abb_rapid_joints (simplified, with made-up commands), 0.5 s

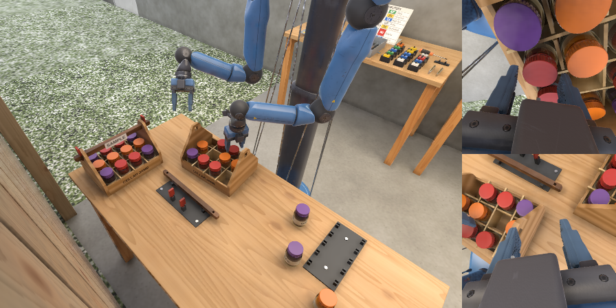R joints 38 -8 123 40 -102 -65, 419 -299 1076, 48 42 -77, 65 -76 0, 57. L joints -46 1 96 9 -93 112, 320 -80 932, -7 -16 -99, 91 -41 0, 57. Torso joints 845. Base. Camera 996 540 1759, -53 -50 -69, -69 72 1
T_ROB_R: MoveAbsJ [37.6,-7.9,122.8,40.0,-102.0,-65.2], v10, fine, tool0;
T_ROB_R: g_MoveTo 57.1;
T_ROB_L: MoveAbsJ [-45.6,1.1,96.2,9.1,-93.4,112.3], v10, fine, tool0;
T_ROB_L: g_MoveTo 57.2;
Set_torso [845.0];
Set_base [0.0,0.0,0.0];

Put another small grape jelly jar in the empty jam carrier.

T_ROB_R: MoveAbsJ [37.6,-7.9,122.9,40.0,-102.0,-65.2], v10, fine, tool0;
T_ROB_L: MoveAbsJ [-41.0,-6.6,114.0,7.7,-106.8,96.1], v200, fine, tool0;
T_ROB_L: g_MoveTo 68.2;
Set_base [0.0,0.1,0.0];
